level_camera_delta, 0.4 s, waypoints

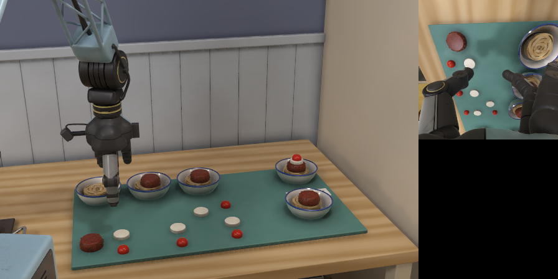R -222 573 1128, 0 100 1, -12 -1 99, 61, tips 0 -43 176, 30 119 162, 0 41 179, -30 123 158. Base. Camera 665, 0 38 93, 100 1 0

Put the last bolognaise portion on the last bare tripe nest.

R461518406499500500501t500499500i500507495m500500500r500501499 B500500500
